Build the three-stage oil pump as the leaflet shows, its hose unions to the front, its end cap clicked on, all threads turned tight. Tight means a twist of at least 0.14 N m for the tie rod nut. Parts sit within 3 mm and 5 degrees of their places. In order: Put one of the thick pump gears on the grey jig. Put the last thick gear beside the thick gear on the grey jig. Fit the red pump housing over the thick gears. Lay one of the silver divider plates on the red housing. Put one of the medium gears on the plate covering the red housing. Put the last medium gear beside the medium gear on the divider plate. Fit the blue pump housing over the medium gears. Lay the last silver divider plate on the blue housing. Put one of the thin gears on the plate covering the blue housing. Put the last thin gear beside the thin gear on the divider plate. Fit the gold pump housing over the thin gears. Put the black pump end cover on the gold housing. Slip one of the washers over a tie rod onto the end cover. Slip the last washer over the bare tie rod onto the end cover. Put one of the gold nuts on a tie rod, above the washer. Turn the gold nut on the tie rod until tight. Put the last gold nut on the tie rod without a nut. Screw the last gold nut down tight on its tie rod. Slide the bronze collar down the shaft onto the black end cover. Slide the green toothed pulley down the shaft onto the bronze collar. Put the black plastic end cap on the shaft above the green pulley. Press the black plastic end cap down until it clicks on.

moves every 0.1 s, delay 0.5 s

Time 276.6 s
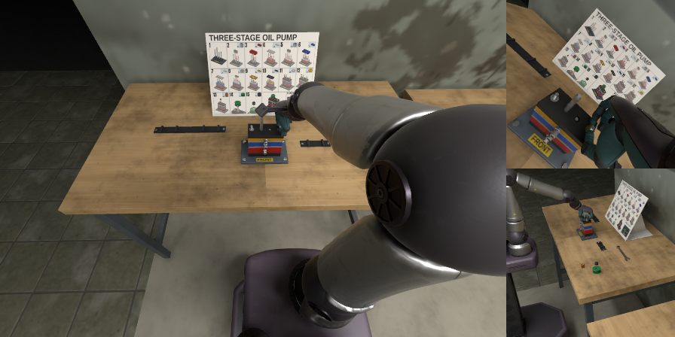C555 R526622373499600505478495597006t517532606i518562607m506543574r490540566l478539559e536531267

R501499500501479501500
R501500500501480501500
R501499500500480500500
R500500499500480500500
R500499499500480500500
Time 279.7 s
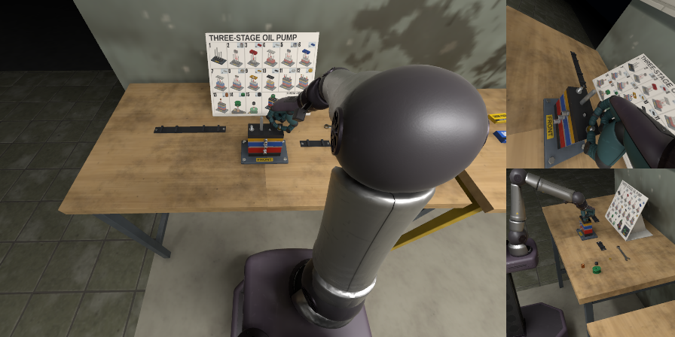C555 R525622373496600503426495567001t514535606i519558609m506543566r490540559l479540554e533532279

Rm500501499r499501499
hold
hold
R501500499500500500500
hold
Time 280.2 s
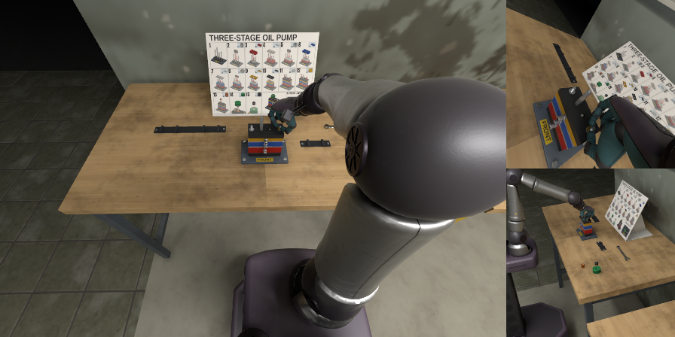C555 R525622373496600504440495580001t514535606i519558609m506544563r490541556l478541551e535531274

hold
hold
R501499499500500500500
Rt509524484r500501500
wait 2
Rt507518489i503483489
Rt502505497i500495497
Rt500499500i500501500
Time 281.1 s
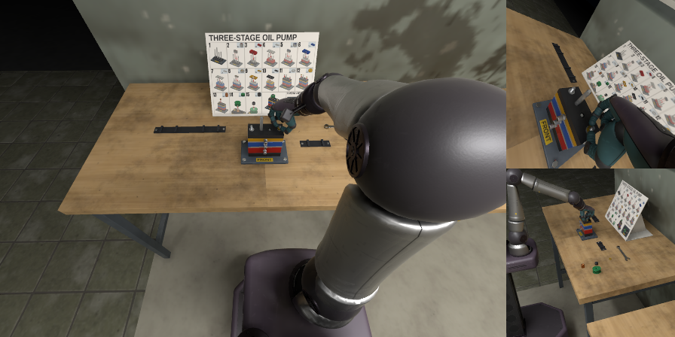C555 R525622373497600504439495579002t515535607i519558609m506545563r490542556l478541551e534531274

Rt500496500i500503500
Rt500495500i500505500
hold
Rt501499500i500503500m500499504r500499502l500499502
Rt502501500i500501499m500498507r500500504l501498505
Rm500498508r500499504l500499504
Rt502501500i499500499m500500506r500497504
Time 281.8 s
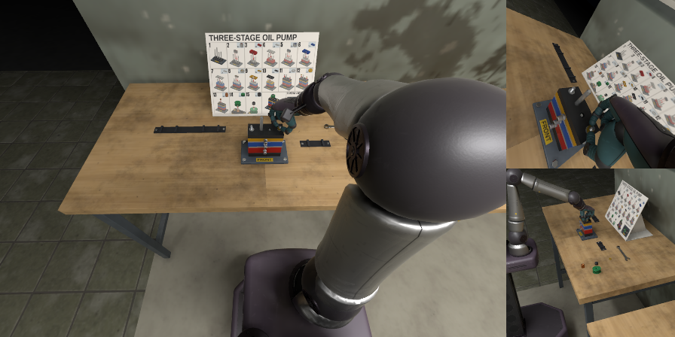C555 R525622373497600504439495579006t515531607i519560609m506545563r490543556l478541551e534531274

Rm500501504r500498504l500500502
Rm500501503r500498504
Rr500500502
Rr500500502l500500502
R501497499t500498500i500502500
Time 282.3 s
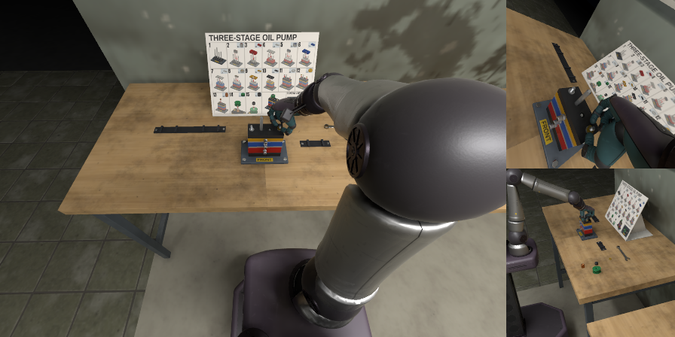C555 R525622373497600504440495579007t516531607i518563608m506543571r490541561l478540555e534531274

R503487500500502500500
R510478501500503500500r500501501l501500501
R527480504500506500500
R545490505500510500500
R558504508499513500500l500499501
R561512507499513500500
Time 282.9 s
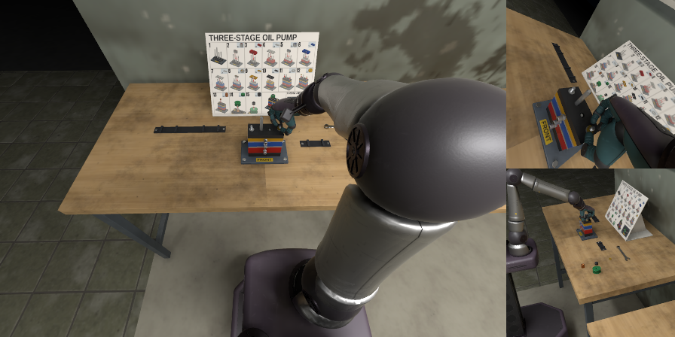C555 R525621373497600504440495580009t517530607i518564608m506544574r490540565l478540558e535531273

R561516508499513499500
R560517507499513499500
R561517507499513499500e497508532
R561517507499513500500
R560517508499513500500
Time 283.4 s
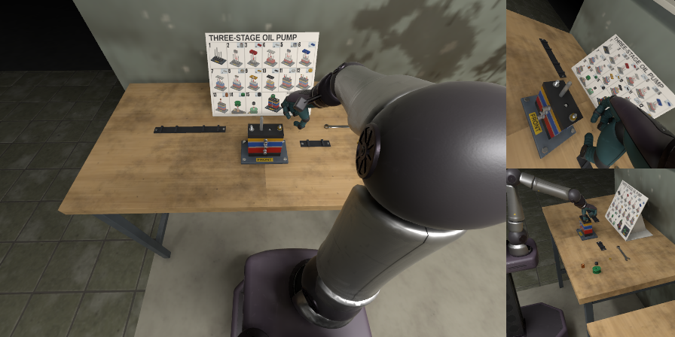C555 R540617375497600503450496587010t517529607i518565608m506544574r490540566l479539560e536532275

R560517508499514499500
R561517507499513499500
R561517507500513499500
R560517507500513499500e515518537
R559519507499513499500e516520537
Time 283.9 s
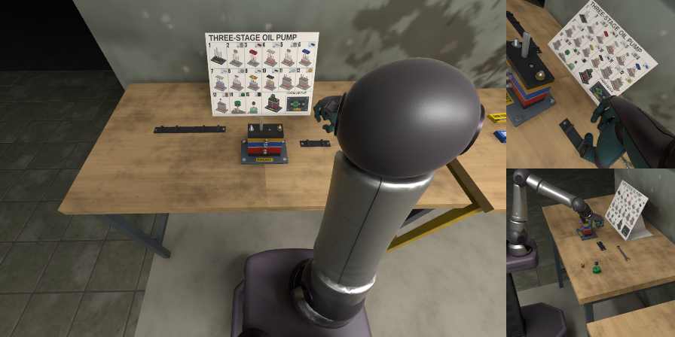C555 R566624379498600502468498595010t517529607i518565608m506544574r490540566l478539560e535535289

R554525507499512499500e518522536
R546530505499510500500e520522532
R529528503500507500500e515517523
R514522501
hold
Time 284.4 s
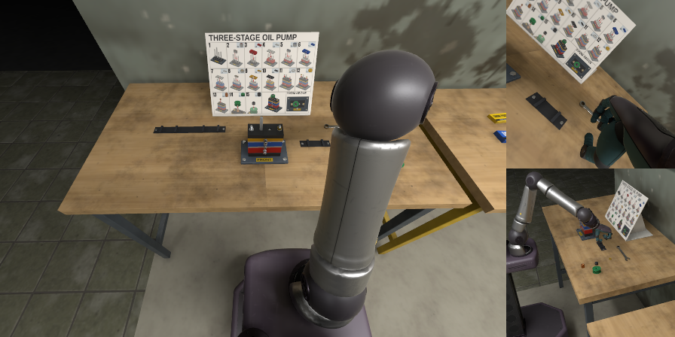C555 R592632382499600501487499599010t517529607i518565608m506544574r490540566l478539560e541542305

R500505499
hold
hold
hold
hold
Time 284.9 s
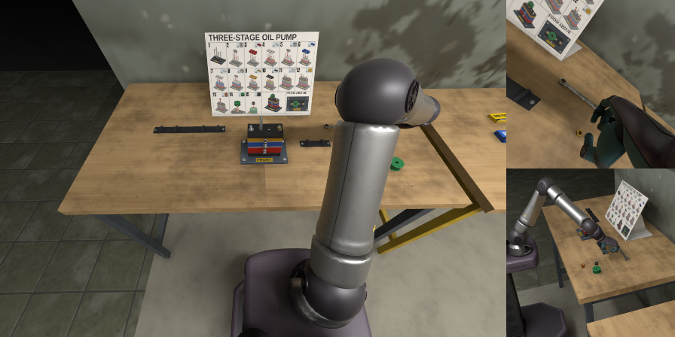C555 R607643384499600500498500600010t517529607i518565608m506544574r490540566l478539560e547549314

hold
hold
hold
R499499499
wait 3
R499505499
R497511498500500499500
R497519498
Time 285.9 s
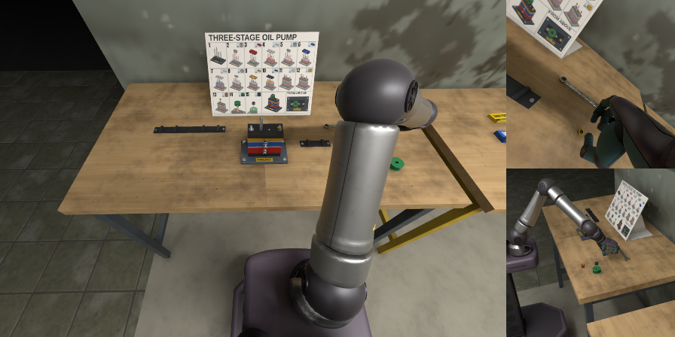C555 R607644384499600500499500600010t517529607i518565608m506544574r490540566l478539560e547549314

R498522498
R500519499
R501513499
hold
hold
hold
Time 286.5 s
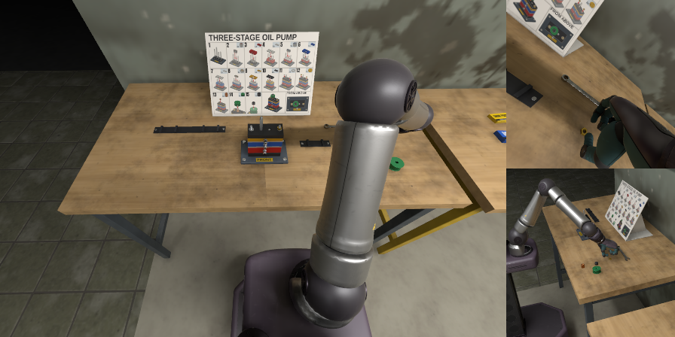C555 R606649384500600500499500600010t517529607i518565608m506544574r490540566l478539560e548550316

hold
hold
Rt500505500i500495501
hold
hold
Ri500495500
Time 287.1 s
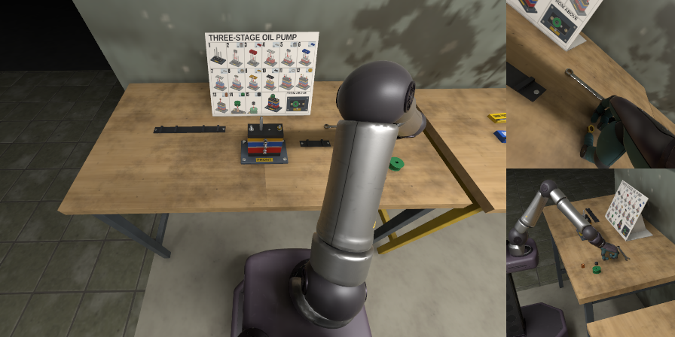C555 R606652384500600500499500600010t517529607i518565607m506544574r490540566l478539560e549551317

Rt500501500i500495500
Rt500498500i500499500
Rt500500499i500499499l501500499
Rt501503497i501497498m500500497r500500497l501500498
Rt501505497i501496498l501500497
Rm500500497r500500497
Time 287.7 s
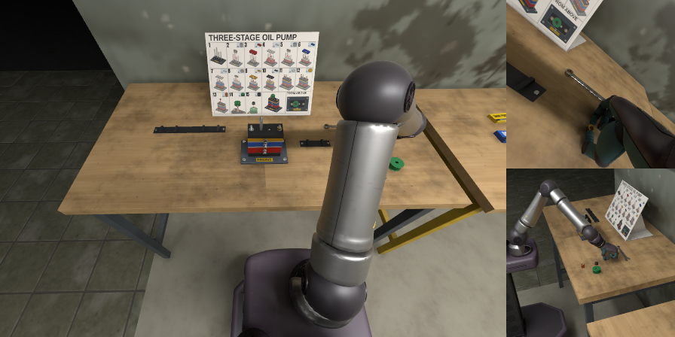C555 R606652384500600500499500600003t517534607i518559608m506544574r490540566l478539560e549551317

Rt501505498i501494498m500500497r500500497l501500497
Rm500500497r500500497
Rt500505498m500500497r500500497l501501498
Rm500500497r500500497l500500498
hold
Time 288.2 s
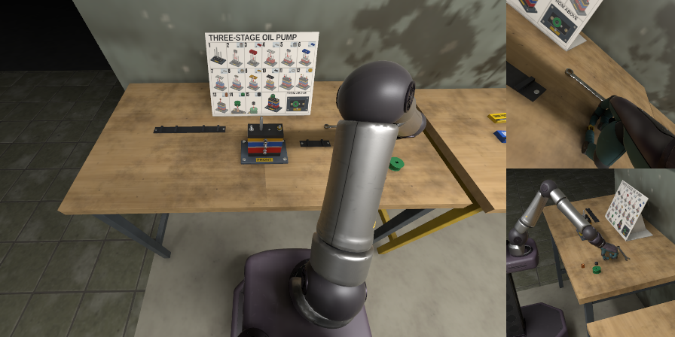C555 R606652384500600500499500600002t518534605i519558607m507544571r490540563l479539557e549551317

Rm500500497r500501497l500500498
R499499499
R499495499m500500497l500501499
R500491499
R500488499m500501498r499501499l500501499
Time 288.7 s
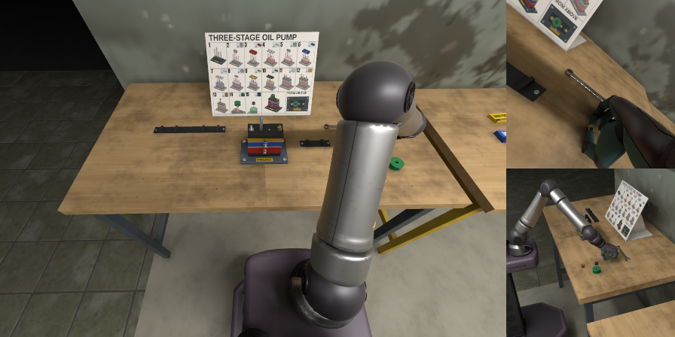C555 R606652384500600500499500600002t518534606i519558608m507544566r490540559l479539554e549551317

R499481500
R497472500
R488463498501496500500r500501499l500501499e486487484
R473459496501491500500
R456460494500486500500
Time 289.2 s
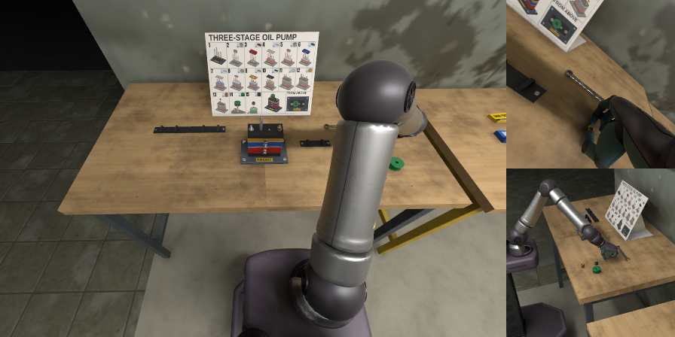C555 R606650384500600500499500600002t518534606i519558608m507544563r490541557l479540552e548550316

R445464493500483500500
R440468492500482500500
R439470492500482500500
R438471492499482500500
R439471492499481501500e488487467
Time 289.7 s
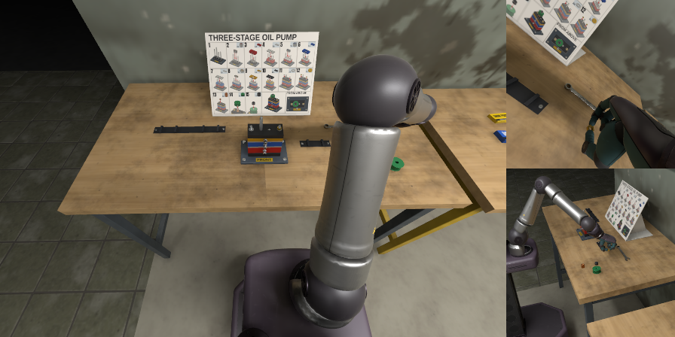C555 R598636383500600501490499600002t518534606i519558608m507545562r490542556l478541551e542544308

R439471492500481501500e491489469
R439470492500481501500
R438470492500482500500
R439470492500482500500
R438473492500483500500
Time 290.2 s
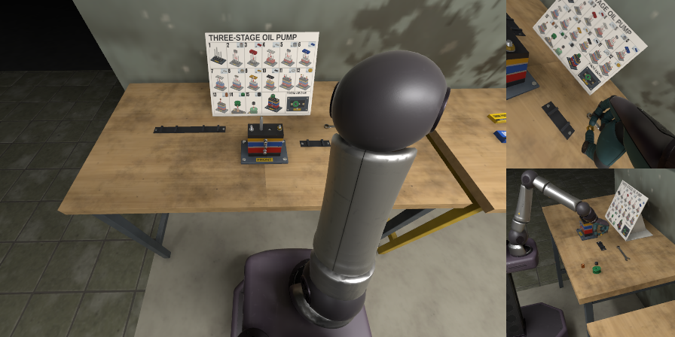C555 R572623380501600500464500593002t518534606i519558608m507545562r490542556l478541551e536536291

R437478492500485501500
R435485491500488501500
R434492491500492501500
R433497491500494500500
R433500491500496500500
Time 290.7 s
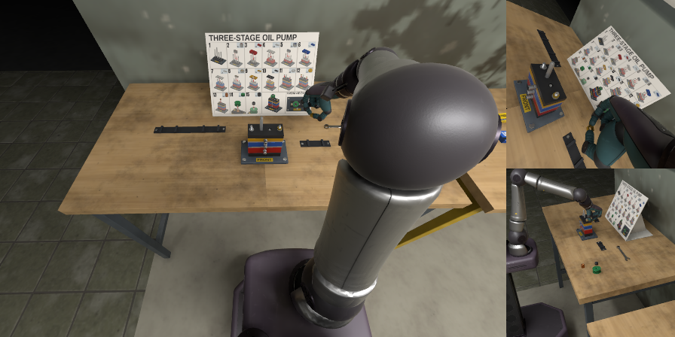C555 R545610378501600501440500580002t518534606i519558608m507545562r490542556l478541551e535532279

R439508492500496500500
R450521493500497501500
R466529495e488502508
R483526497e489502507
R495516498
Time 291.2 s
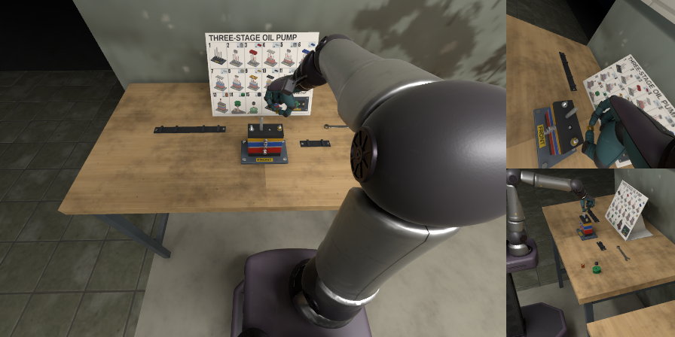C555 R516607374501600500430500571002t518534606i519558608m507545562r490542556l478541551e535531272

R501507499
hold
hold
hold
hold
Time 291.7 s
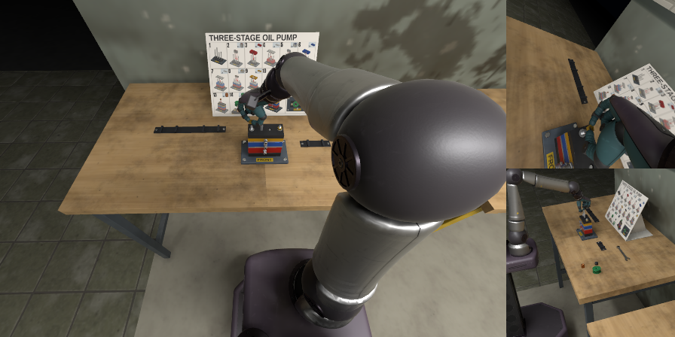C555 R502616373500600500428500569002t518534606i519558608m507545562r490542556l478541551e531532274

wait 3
Rt501505498i501494496r500501500
hold
R502499499
hold
hold
R501500499
R502501499
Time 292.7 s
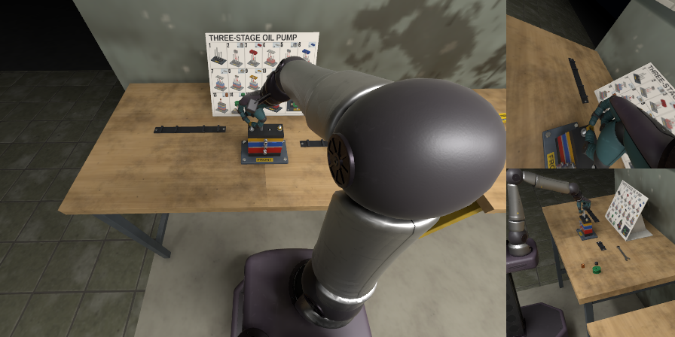C555 R502617373500600500428500569002t518534606i519558608m507545562r490543556l478541551e531532274

R502502499
R502504500
R501505499
R501505499
R501505499
R501504499
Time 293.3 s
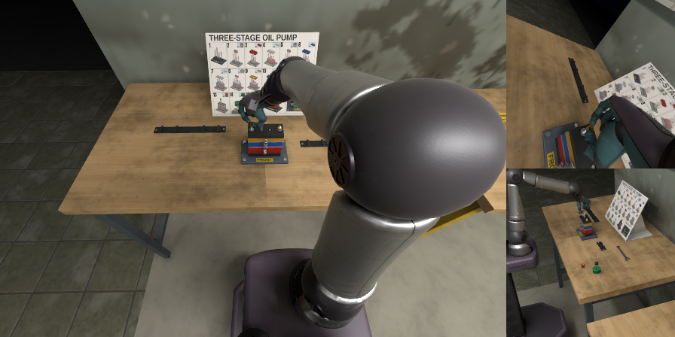C555 R502617373500600500428500569002t518534606i519558607m507545562r490543556l478541551e531532274

R501505499
R501505499
hold
R501502499
hold
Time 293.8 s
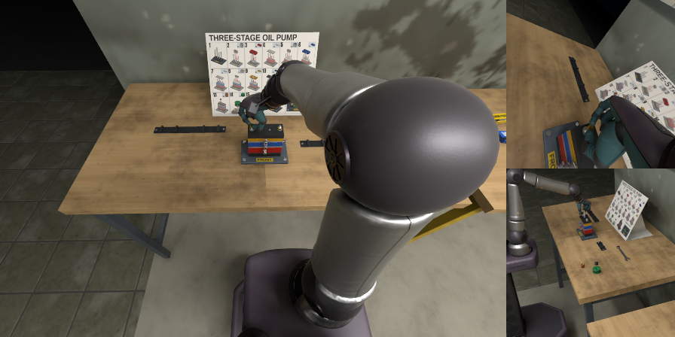C555 R502619373500600500428500569002t518534606i519558607m507545562r490543556l478541551e530532276

hold
Rt501504498i501498498m500500501r500500501l500500501
Rt500498500i500504500m500500502r500499502l500499502
Rt499498500i501505500m500500503
Rt496498500i504503500r500499502l501499502
Rt492500500i507500500m500500502r500500502
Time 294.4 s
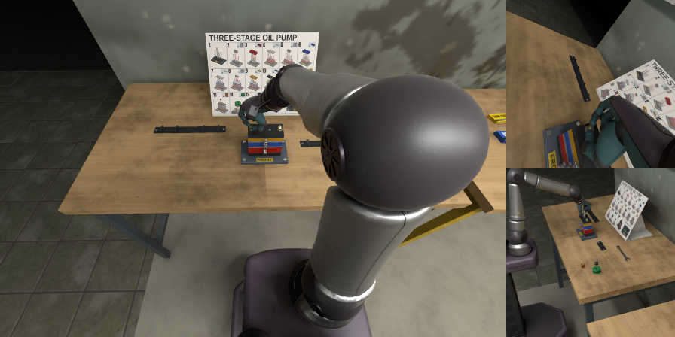C555 R502621373500600500428500569002t518534606i519558607m507545562r490543556l478541551e530532276

Rt491501500i509497500m500499502r500500502l501500502
Rt493502500i505496500
Rt498504500i501494500m500500502r500500501
Rt503508499i496492498r500500501
Rt506510498i495491497
Rt507507498l500500501
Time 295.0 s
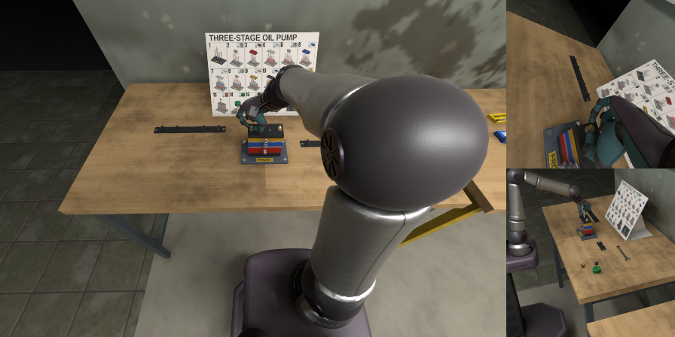C555 R502621373500600500428500569006t513533606i525562607m507545566r490542559l479540553e530532276

Ri496494497r500500501
R501500499m500500501
Rt506506497i495494496
Rt507506496
Ri496494496
